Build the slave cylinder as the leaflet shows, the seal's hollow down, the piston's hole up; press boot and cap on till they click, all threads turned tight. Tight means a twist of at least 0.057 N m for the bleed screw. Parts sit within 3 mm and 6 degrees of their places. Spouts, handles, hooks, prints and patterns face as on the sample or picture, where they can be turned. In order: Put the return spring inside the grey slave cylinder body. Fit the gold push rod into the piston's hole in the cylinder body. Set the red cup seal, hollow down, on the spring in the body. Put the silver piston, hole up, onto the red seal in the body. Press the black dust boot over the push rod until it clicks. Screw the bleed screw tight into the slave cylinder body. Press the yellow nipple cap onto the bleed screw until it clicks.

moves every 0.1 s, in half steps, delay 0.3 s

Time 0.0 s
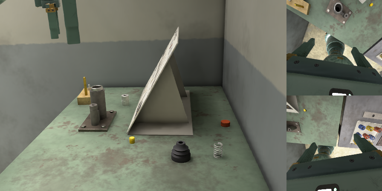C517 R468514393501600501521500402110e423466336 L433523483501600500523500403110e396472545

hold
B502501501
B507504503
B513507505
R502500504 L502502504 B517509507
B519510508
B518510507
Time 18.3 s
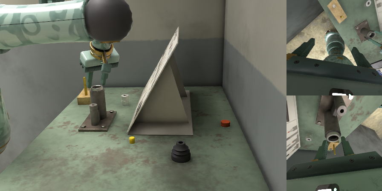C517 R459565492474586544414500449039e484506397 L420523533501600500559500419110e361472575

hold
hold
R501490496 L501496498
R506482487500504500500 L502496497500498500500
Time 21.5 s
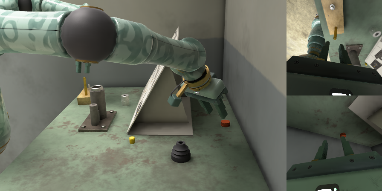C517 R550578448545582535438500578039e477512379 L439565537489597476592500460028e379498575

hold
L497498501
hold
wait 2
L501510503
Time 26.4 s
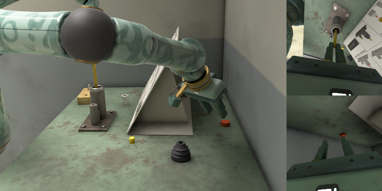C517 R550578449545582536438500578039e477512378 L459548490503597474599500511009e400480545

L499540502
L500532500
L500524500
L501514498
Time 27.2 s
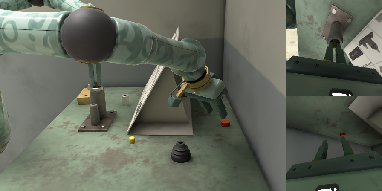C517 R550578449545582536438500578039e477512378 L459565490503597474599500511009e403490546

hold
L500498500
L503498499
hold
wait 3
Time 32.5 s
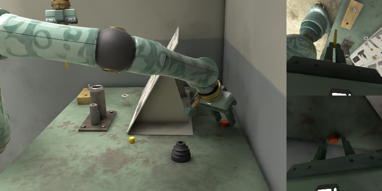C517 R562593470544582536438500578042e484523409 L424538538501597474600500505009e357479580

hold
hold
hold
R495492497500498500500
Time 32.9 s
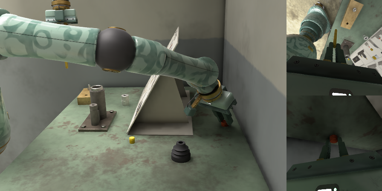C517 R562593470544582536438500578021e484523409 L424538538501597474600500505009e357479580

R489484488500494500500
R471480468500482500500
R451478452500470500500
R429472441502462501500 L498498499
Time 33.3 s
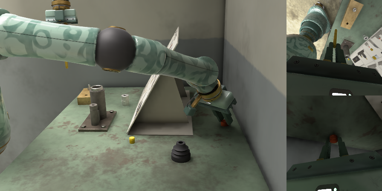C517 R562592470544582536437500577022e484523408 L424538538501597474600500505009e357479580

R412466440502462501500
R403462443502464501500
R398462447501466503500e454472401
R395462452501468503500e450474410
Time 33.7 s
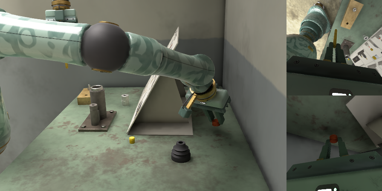C517 R551587459536582545422501562022e482519391 L424538538501597474600500505009e357479580

R392464456501470503500
R391464462499470502500
R389462470499468502500
R387462481502466501500
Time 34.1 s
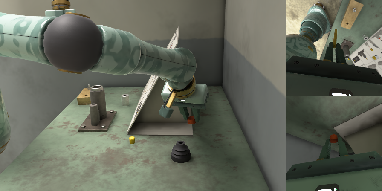C517 R530580449525582552410501543022e472514370 L424538538501597474600500505009e357479580

R385462494502462501500
R384464513501456503500
R388466533499450502500
R398468554499448502500
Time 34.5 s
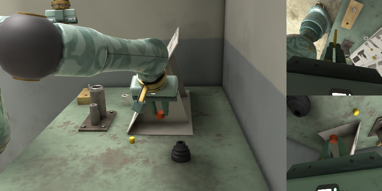C517 R507572443513582556402501521022e460512356 L424538538501597474600500505009e357479580

R409470573501446503500
R421472587501446503500
R433474595502448501500e573486584
R442478599502450501500e573484596
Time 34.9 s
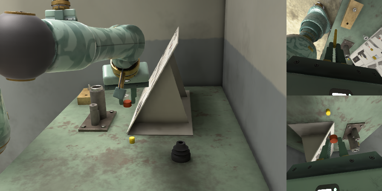C517 R485565451493582556401501487022e458511354 L424538538501597474600500505009e357479580

R448482598500454500500
R453490589500460500500
R464494574501468498500
R474498552502478501500
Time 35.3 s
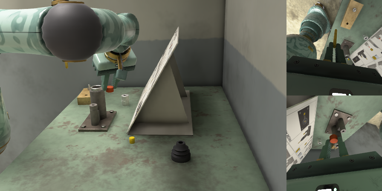C517 R471560472472582550413500451022e472509370 L424538538501597474600500505009e357479580

R483500532502486501500
R491500513
hold
hold
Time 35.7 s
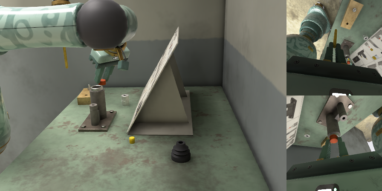C517 R464560486462582542425500433022e481508389 L424538538501597474600500505009e357479580

hold
R493500507
R485502514
R480504518
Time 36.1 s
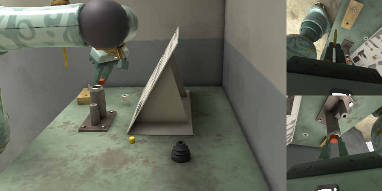C517 R463560487461582542426500432022e482509392 L424538538501597474600500505009e357479580

R480504518
R485506514
R490508510
R495510504
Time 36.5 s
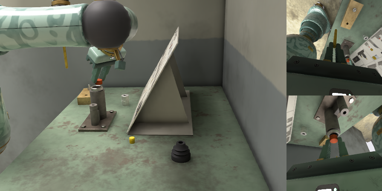C517 R460560490461582542426500432022e483509394 L424538538501597474600500505009e357479580

R497510501
R499510497
R500510500
R500510500
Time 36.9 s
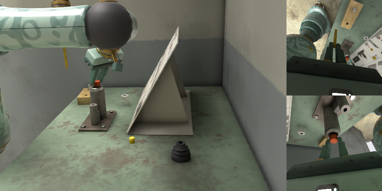C517 R459562492461582542426500432022e483510397 L424538538501597474600500505009e357479580

R498512499
R498514499
R498514499
hold
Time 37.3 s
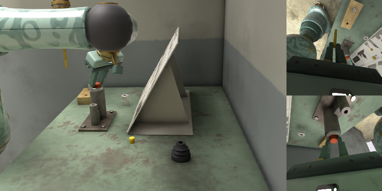C517 R459564492461582542426500432022e483511397 L424538538501597474600500505009e357479580

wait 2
R499506497
R499502497498500499522
hold
R500500500
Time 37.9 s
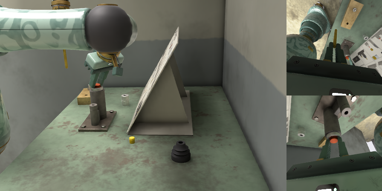C517 R459565492461581543426500432022e483511396 L423538538501597474600500505009e357479580

hold
hold
hold
hold
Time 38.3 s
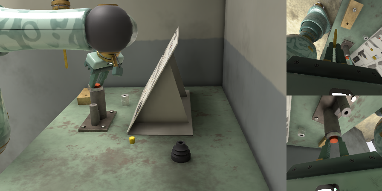C517 R459565492461582543426500432024e483511396 L424538538501597474600500505009e357479580

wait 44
R501490498e500488500
R503480499498500499500
R519470511495500494500
R539464524489500488500
R568490546482500480500
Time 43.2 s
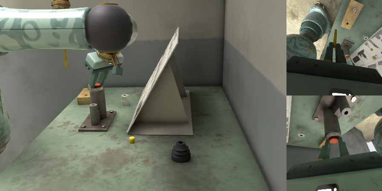C517 R459565492461582542426500432024e483511397 L424538538501597474600500505009e357479580

R573532560473498476500
R569546569470500472500
R555548576470500470500
R537546584470500470500
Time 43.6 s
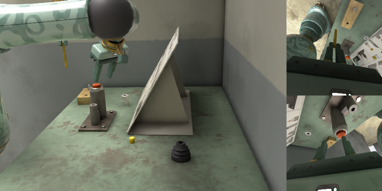C517 R466561496468588535426500432044e485505405 L423538538502597474600500505009e357479580

R524546589471500471500
R511544580476500474500
R503540563482500480500
R500532539490500486500
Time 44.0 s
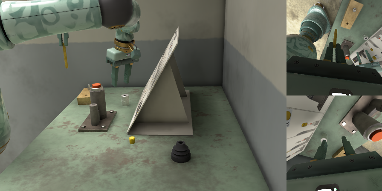C517 R478571512485598514427499432044e482503434 L424538538501597474600500505009e357479580

R498524518496500492500
R499514504
hold
hold
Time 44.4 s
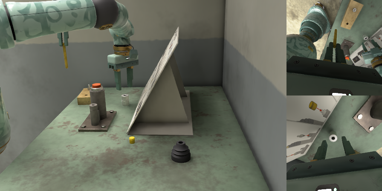C517 R480580526499600500426499432044e472506456 L424538538501597474600500505009e357479580

hold
R499510502
R498520503
R498530503
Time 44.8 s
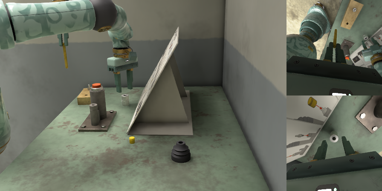C517 R480582526500600500426500432044e472507457 L424538538501597474600500505009e357479580

R499532502
R498526499
R498514499
hold
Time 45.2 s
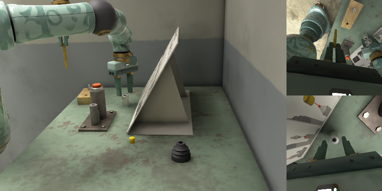C517 R480586527500600500426500432044e471509458 L424538538501597474600500505009e357479580

hold
R500500500500500500475
hold
hold
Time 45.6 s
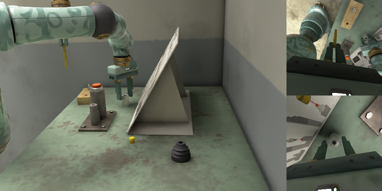C517 R479589527500600500426500432044e470512459 L424538538501597474600500505009e357479580

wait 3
R499488497
R499474497
R498450499
R498430499
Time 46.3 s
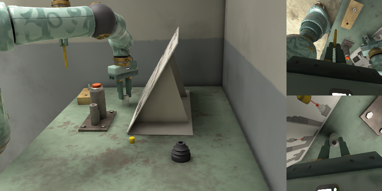C517 R479589527500600500426500432027e470512459 L424538538501597474600500505009e357479580

R498408499
R498394496500498500500
R496388492500496500500
R491392484499494502500
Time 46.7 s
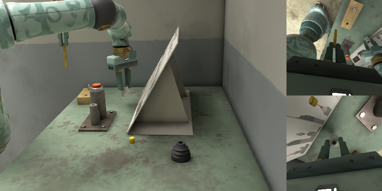C517 R479578527500600500426500432027e471506457 L424538538501597474600500505009e357479580

R482408466499486502500
R470430445500478500500
R457460425500470500500
R448484409499462502500
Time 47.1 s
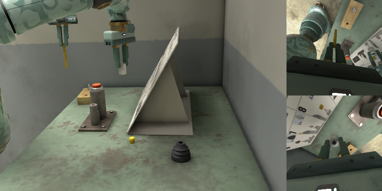C517 R478555524500600500429500430027e471492454 L424538538501597474600500505009e357479580

R444498401499460502500
R446502402499460502500
R451510416499464502500
R460518434497472501500
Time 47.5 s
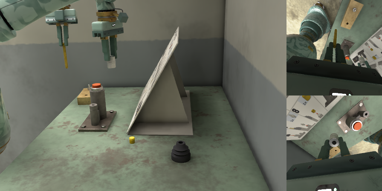C517 R469548508501600501448501415027e476483439 L424538538501597474600500505009e357479580

R477522460497484501500
R488522482499492502500
R496516495
hold
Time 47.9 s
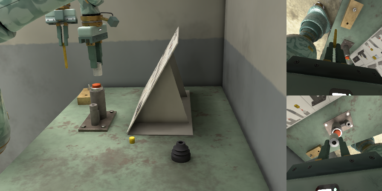C517 R460551492501600500468501405027e479482424 L424538538501597474600500505009e357479580

hold
hold
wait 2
R498500499
hold
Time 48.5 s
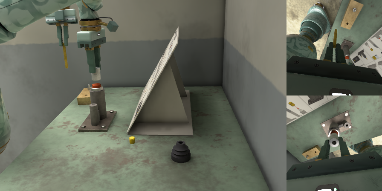C517 R459553491500600500470500405027e480483423 L424538538501597474600500505009e357479580

R500500500
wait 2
R498508499
R497516498
R497518498
R497514501500502500500
R497512501500508500500
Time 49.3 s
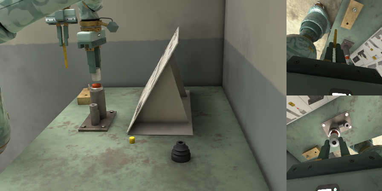C517 R459554491500600500470500405027e480484423 L424538538501597474600500505009e357479580

R500512500500514500500
R500516500500522500500
R501522498500528500500
R499524497500532500500e502510504
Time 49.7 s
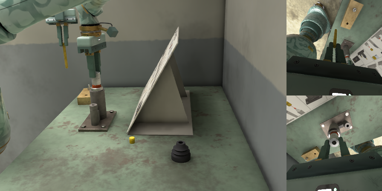C517 R459557491500600500468500405027e480485424 L424538538501597474600500505009e357479580

R499524497500532500500
R498526499500530500500
R498528499499526502500
R500532500499520502500
